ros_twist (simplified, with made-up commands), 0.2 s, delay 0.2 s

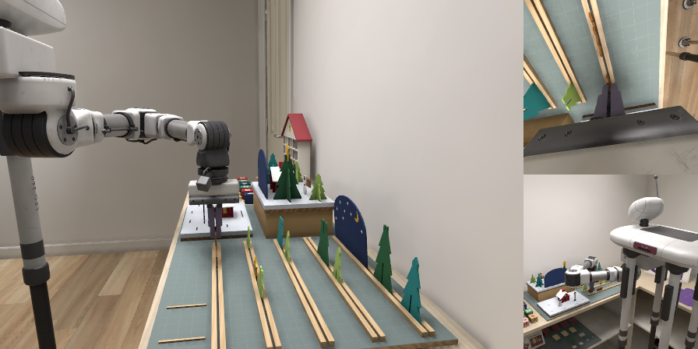R 572 40 56, 0 0 -100, -100 1 0, 2. Base. Camera 571 -772 334, 13 98 -17, 99 -14 -1

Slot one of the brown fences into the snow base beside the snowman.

twist: {linear: {x: -0.077, y: 0.188, z: 0.086}, angular: {x: 0.00, y: 0.00, z: 0.00}}
gripper: {position: 0.000}
cmd_vel: {linear: {x: 0.000, y: 0.000}, angular: {z: 0.00}}
